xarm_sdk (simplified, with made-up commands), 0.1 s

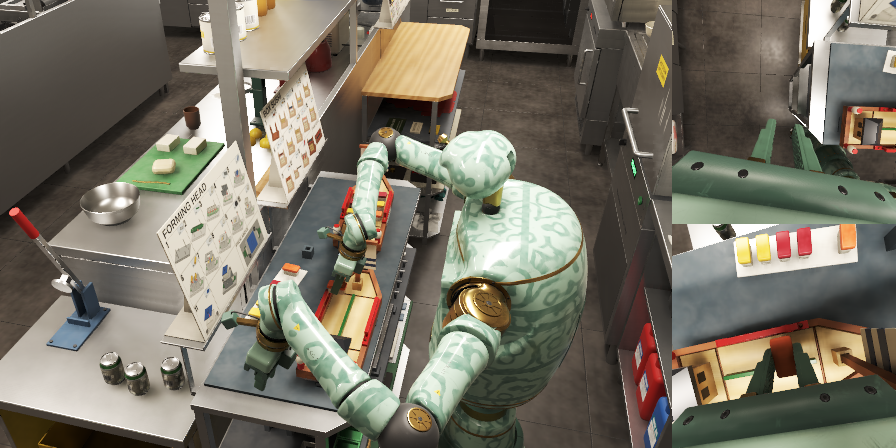R 411 -75 1017, 31 0 -95, 1 -100 0, 26. L 424 398 1177, 25 -5 -97, -18 -98 0, 24. Base. Camera 69 1137 2081, 22 -79 -57, -97 -26 -2
right.set_servo_cartesian([411.5, -75.4, 1017.3, -179.9, -17.8, 0.4])
right.set_gripper_position(197)
left.set_servo_cartesian([423.8, 398.0, 1177.1, 179.7, -14.8, -10.1])
left.set_gripper_position(185)
base.move(0.0, 0.0, 0.0)

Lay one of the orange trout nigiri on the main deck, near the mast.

right.set_servo_cartesian([408.2, -91.5, 993.0, -179.9, -17.6, 0.7])
right.set_gripper_position(183)
left.set_servo_cartesian([424.2, 398.3, 1176.8, 179.7, -14.8, -10.1])
base.move(0.0, 0.1, 0.0)
